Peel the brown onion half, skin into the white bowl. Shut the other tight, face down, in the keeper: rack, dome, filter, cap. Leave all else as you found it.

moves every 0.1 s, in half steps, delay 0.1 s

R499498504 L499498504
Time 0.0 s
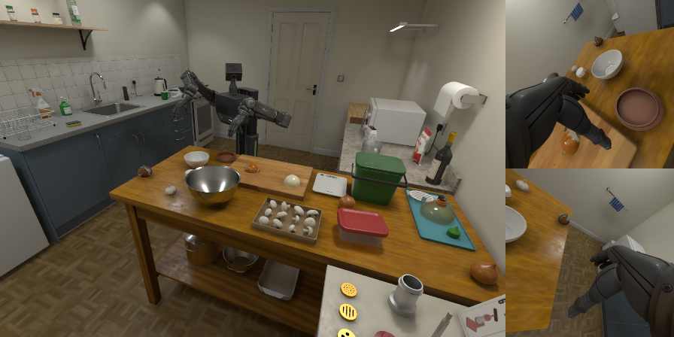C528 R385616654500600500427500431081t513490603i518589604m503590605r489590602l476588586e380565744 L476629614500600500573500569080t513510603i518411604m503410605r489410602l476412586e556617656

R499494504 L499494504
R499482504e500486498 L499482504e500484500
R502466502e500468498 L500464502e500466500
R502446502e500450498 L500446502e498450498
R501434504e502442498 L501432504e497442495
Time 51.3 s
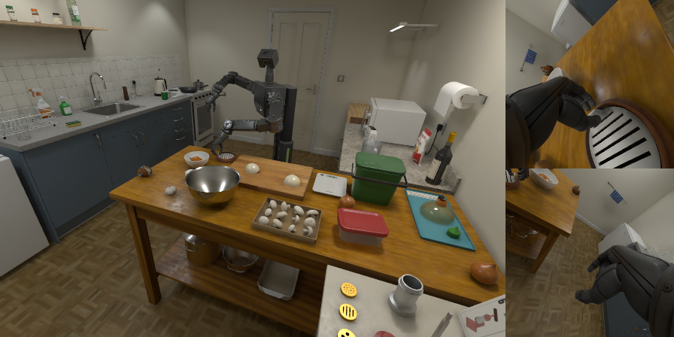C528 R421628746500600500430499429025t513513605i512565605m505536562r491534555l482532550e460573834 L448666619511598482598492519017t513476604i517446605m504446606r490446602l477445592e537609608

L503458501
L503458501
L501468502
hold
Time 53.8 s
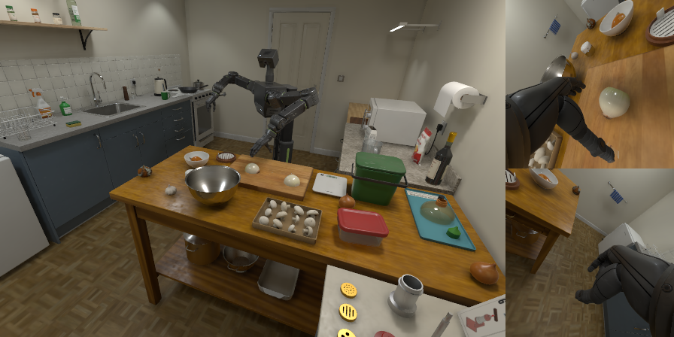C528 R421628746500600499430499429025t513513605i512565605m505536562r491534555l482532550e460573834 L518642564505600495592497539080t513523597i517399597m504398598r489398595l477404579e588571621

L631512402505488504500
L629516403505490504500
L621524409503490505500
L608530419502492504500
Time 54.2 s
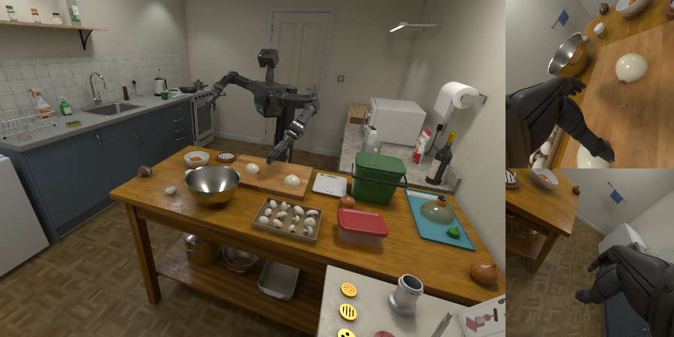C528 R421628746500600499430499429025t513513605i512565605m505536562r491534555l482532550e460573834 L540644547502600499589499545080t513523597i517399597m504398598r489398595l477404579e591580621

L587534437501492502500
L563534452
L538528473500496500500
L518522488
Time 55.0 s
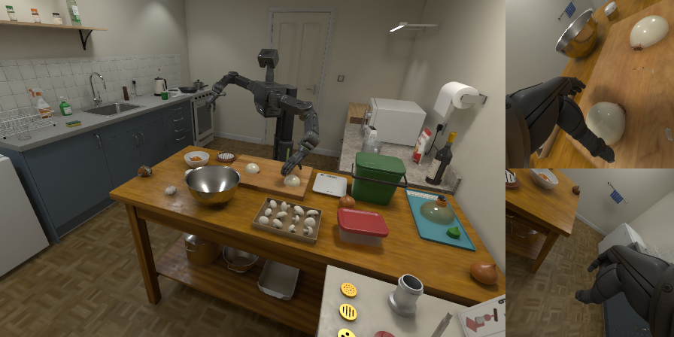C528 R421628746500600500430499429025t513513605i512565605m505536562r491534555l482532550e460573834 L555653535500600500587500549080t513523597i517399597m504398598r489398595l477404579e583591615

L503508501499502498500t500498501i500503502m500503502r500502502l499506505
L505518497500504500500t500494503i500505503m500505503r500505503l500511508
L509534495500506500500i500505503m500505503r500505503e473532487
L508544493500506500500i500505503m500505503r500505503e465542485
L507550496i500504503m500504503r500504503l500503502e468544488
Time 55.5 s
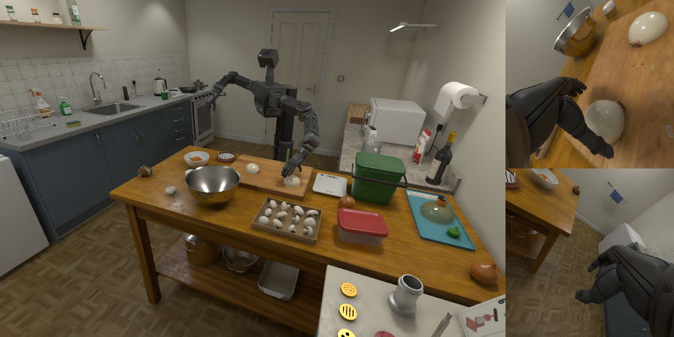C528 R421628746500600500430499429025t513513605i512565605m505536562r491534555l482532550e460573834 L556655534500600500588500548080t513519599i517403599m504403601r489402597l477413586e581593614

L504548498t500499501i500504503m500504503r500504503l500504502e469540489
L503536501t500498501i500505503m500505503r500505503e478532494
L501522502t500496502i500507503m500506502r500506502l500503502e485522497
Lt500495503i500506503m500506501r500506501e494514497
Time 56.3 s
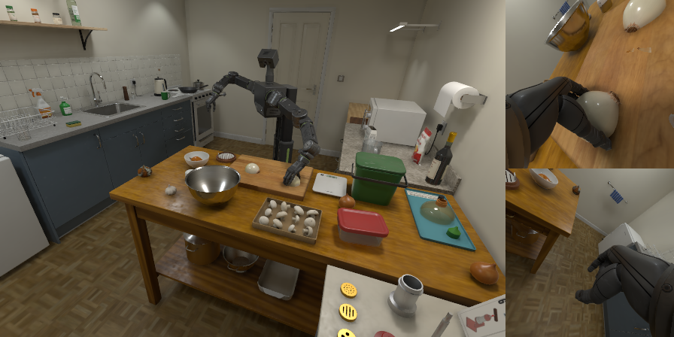C528 R421628746500600500430500429025t513513605i512565605m505536562r491534555l482532550e460573834 L556665533500600500589500546080t513512603i517416606m504415605r490415602l477422591e575601612

Li500497499m500506500r500506500l500504501
Lt500493502i500501500m500502500r500503500l500495498
Lt500478505i499508502m500505501
Lt501464504i499515503m500508501
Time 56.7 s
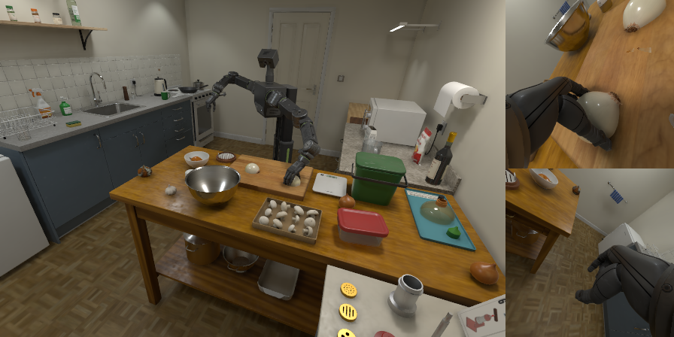C528 R421628746500600500430500429025t513513605i512565605m505536562r491534555l482532550e460573834 L556665533500600500589500546080t513511603i518416606m504418605r490421602l477423591e575601612

L502500504t501462502i499516502m500511500
Lt501463502i500518502m500513500r500501500l500501500
L501500502t501466501r500507501
L499492503t501468501i500519502m500514499
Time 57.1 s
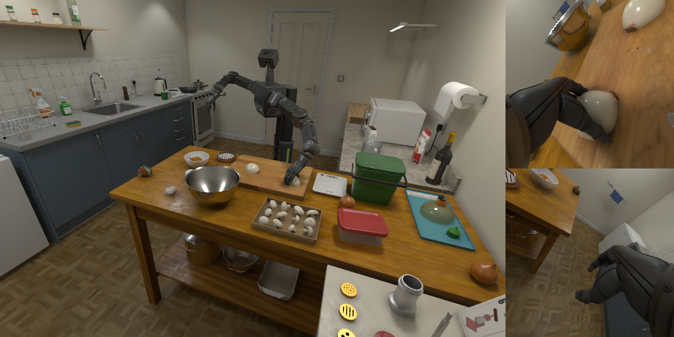C528 R421628746500600500430499429025t513513605i512565605m505536562r491534555l482532550e460573834 L557665533501600500589499546073t513504605i518417606m503417605r490421602l477421590e575601612

L499482503r500507500
L501464502
L502446504
L502440504t498469501r500501500
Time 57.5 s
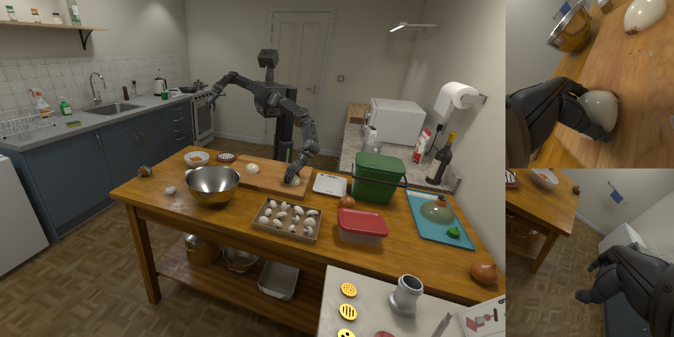C528 R421628745500600500430500429025t513513605i512565605m505536562r491534555l482532550e460573834 L556662533501600500589499546073t514504605i518418606m503418605r489423602l477421590e577600613

L500446504
L501464502
Lr501504500
L501492502
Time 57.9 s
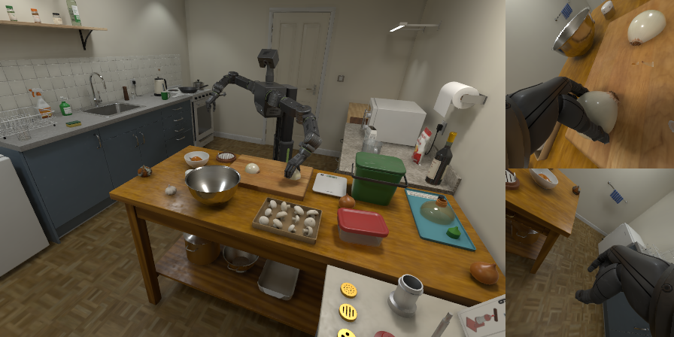C528 R421628746500600500430499429025t513513605i512565605m505536562r491534555l482532550e460573834 L556654533500600500589500546073t512504605i518418606m503418605r489422602l477421590e580596614

hold
hold
Li499517502r500503501
hold
L500496504500502500500
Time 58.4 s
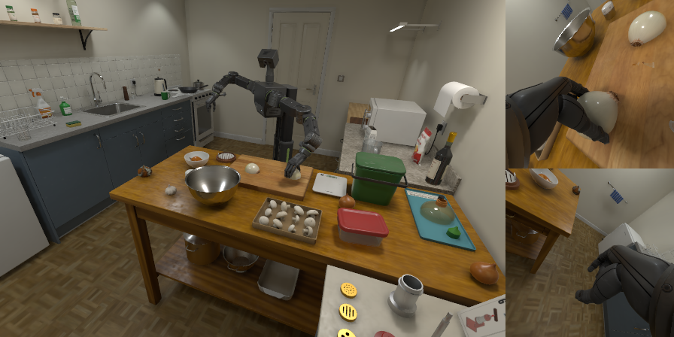C528 R421628746500600500430500429025t513513605i512565605m505536562r491534555l482532550e460573834 L556654533500600500589500546073t512504605i517418606m503418605r489422602l477421590e580596614

L491494512500506500500t500469501r501506500
L478490523500512500500
L461486542500522500500
L443480558500532500500r500504500
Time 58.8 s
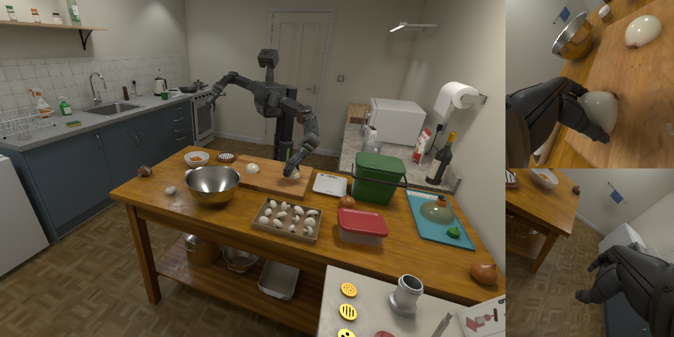C528 R421628745500600500430500429025t513513605i512565605m505536562r491534555l482532550e460573834 L554654535501600500590499543073t512504605i517418606m503418605r490423602l477421590e581596614

L424478578500544500500
L406476592500552500500
L396478602501558502500e517502511
L391480605501560502500
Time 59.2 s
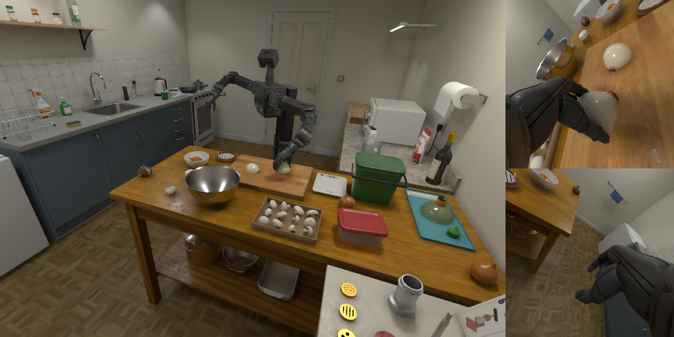C528 R421628746500600500430500429025t513513605i512565605m505536562r491534555l482532550e460573834 L541651547501600500598499519073t512504605i517418606m503418605r489422602l477421590e587594618

L390484607501562502500
L390488607501562502500
L388492608501562502500
L388494608501562502500t499470501m501513500
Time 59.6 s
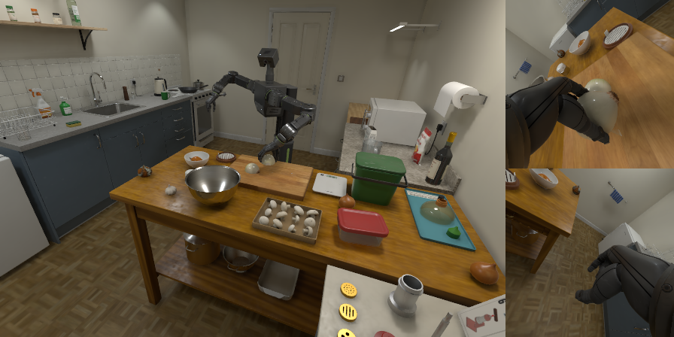C528 R421628746500600500430500429025t513513605i512565605m505536562r491534555l482532550e460572834 L521648566501600499598499480073t512504605i517418606m503418605r489422602l477421590e586593618

L388496608503562501500
L390498607503562501500
L388502608503562501500
L388504608501562502500e421496463
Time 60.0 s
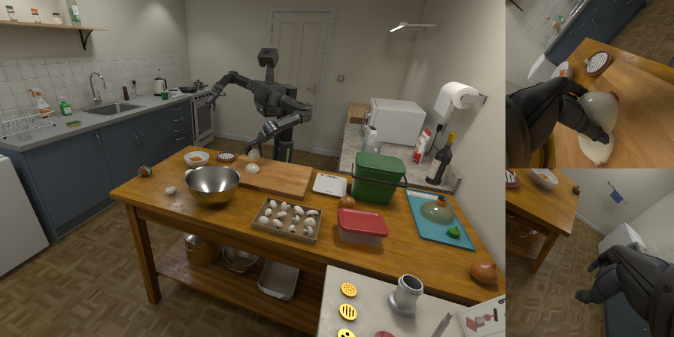C528 R421628746500600500430500429025t513513605i512565605m505536562r491534555l482532550e460572834 L502648583501600500585499448073t512504605i517419607m504419606r489422602l477421590e578592613

L388508608500562500500
L390512607500562500500
L390516607500562500500
L392522606501560502500
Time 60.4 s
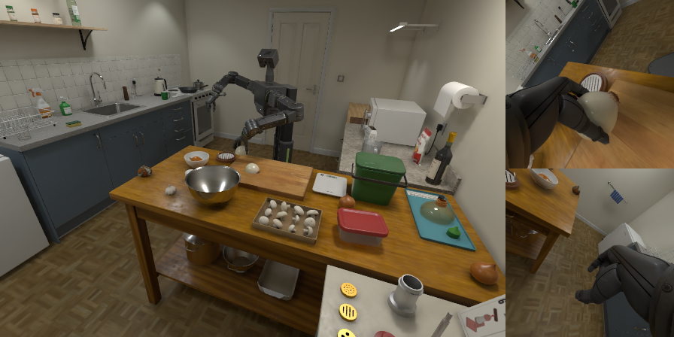C528 R421628746500600500430499429025t513513605i512565605m505536562r491534555l482532550e460573834 L486650599501600500565499424073t512504605i517419607m504419606r489422602l477421590e567591608

L398528601501558502500
L405532593501554502500
L422534579501544502500
L440534562501534502500
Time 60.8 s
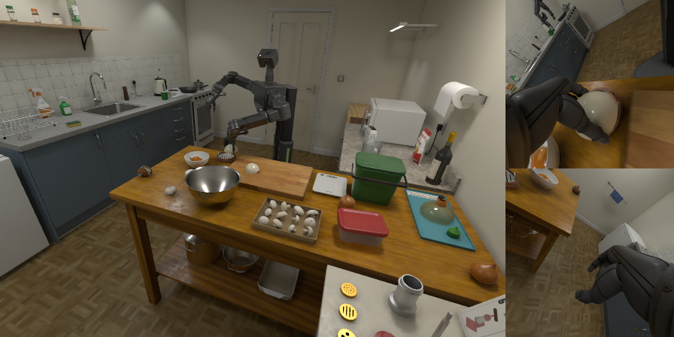C528 R421628746500600500430500429025t513513605i512565605m505536562r491534555l482532550e460573834 L468655615501600500536499407073t512504605i517419607m504419606r489422602l477421590e546590605

L463528541501522502500
L480520522500514500500
hold
hold
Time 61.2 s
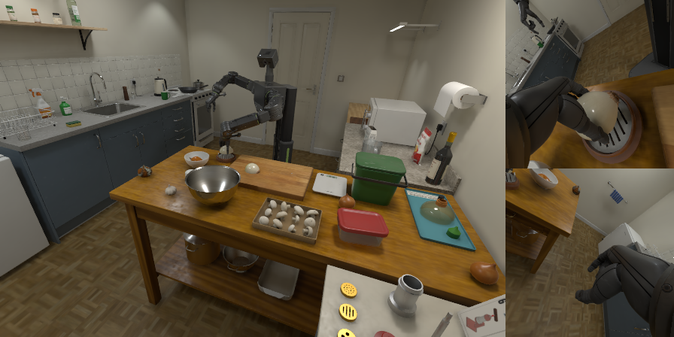C528 R421628746500600500430499429025t513513605i512565605m505536562r491534555l482532550e460573834 L462660621501600500524500403073t512504605i517419607m504419606r489422602l477421590e534591606

L501498502t500471501
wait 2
L503498501
Lr501502500
L504502498499500503500
L504504498
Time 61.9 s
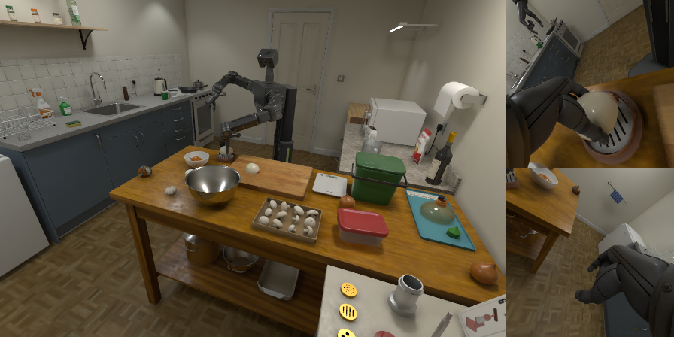C528 R421628746500600500430500429025t513513605i512565605m505536562r491534555l482532550e460573834 L462661621501600500523500403073t512505605i517419607m504419606r489423602l477421590e533591606

L504512498
L504516498r500504500
L502524499
L503526501
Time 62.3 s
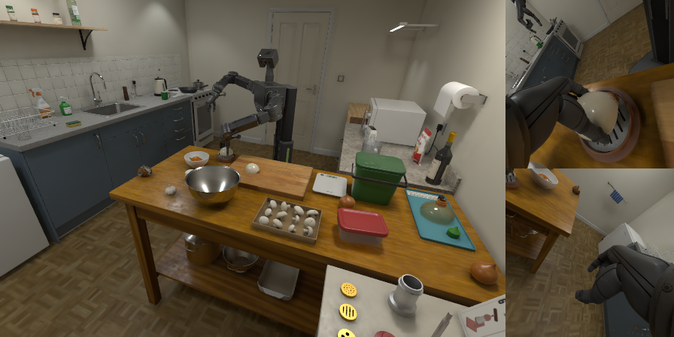C528 R421628746500600500430499429025t513513605i512565605m505536562r491534555l482532550e460573834 L462663620500600500523500403073t512505605i517419607m504419606r490423602l477421590e533592606

L501524502t501471502r500502501
L501520502
L501512502
L504508503m500512500r501505500
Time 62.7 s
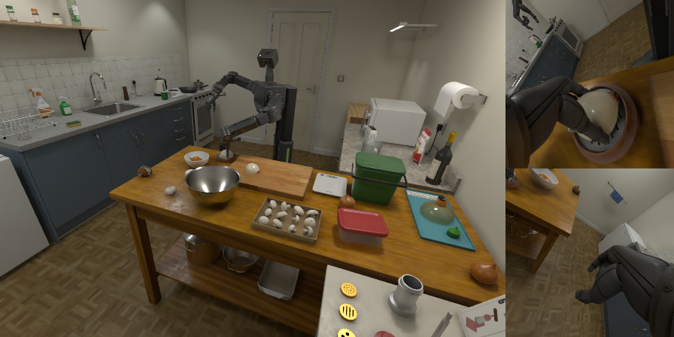C528 R421628746500600500430500429025t513513605i512565605m505536562r491534555l482532550e460573834 L462668620500600500523500403073t512505605i517419607m504419606r489422603l477421590e531594606

hold
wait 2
L501500502t500478503i500512502m500509500r500503500l500501501
Lt500493502i500504501m500503500r500501500l500499500
Lt500501500i500499500m500499500r500499500
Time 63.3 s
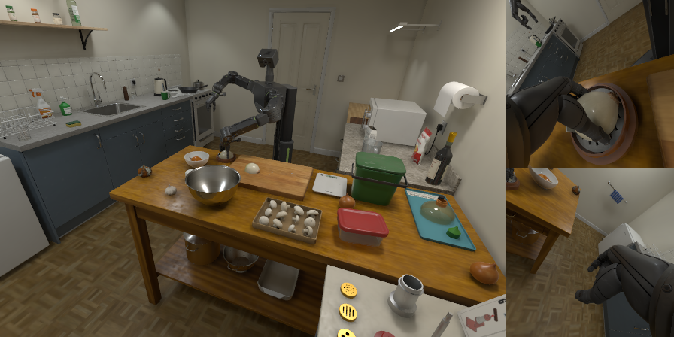C528 R421628746500600499430499429025t513513605i512565605m505536562r491534555l482532550e460573834 L462668621499600500523500403074t512506605i517419607m503419606r490423603l477421590e531594606

Li500499500m500498500r500498500l500499499
Lt499500500i500499500m500498500r500498500l500498499
Li500499499m500498500r500498500l500497499
Lt500499500
L503494501
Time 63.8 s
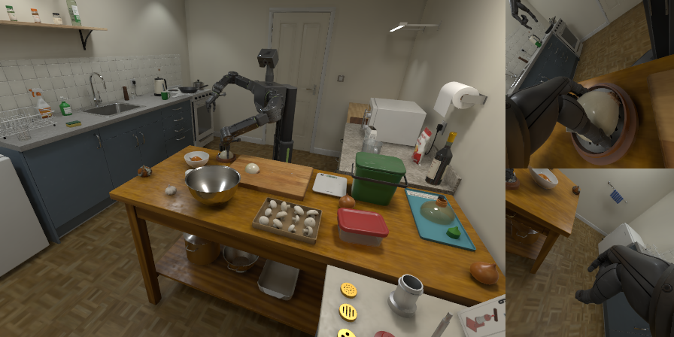C528 R421628746500600499430499429025t513513605i512565605m505536562r491534555l482532550e460573834 L462668621500600500523500403080t512510603i518416606m503416606r489420603l477419590e531594606

L503486501e497490499
L503474501t500497501
L504460503i499498499
L515448510t500497501
